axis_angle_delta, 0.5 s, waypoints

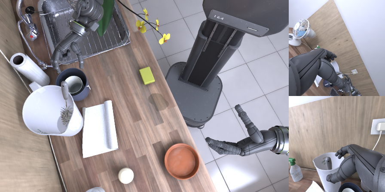R 476 -462 1230, 67 36 -65, 63 -73 26, 60, tips 13 3 104, 20 75 105, 6 75 105, -9 34 55, -18 32 50. L 517 28 1411, -28 -95 13, -91 30 27, 81, tips 13 10 103, 18 -89 104, 3 -89 105, -11 -90 102, -24 -88 86. Camera 681 -105 1938, -28 -12 -95, -39 92 0

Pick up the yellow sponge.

right position: -4.5 2.2 1.8; rotation: 0.20 0.35 0.92 0.4; gripper: 6.0; thumb: 0.0 0.0 0.0; index: 0.0 0.0 0.0; middle: 0.0 -0.1 0.0; ring: 0.0 0.0 -0.1; little: 0.0 0.0 -0.1
left position: 0.0 0.1 0.0; rotation: -0.79 -0.41 0.46 0.1
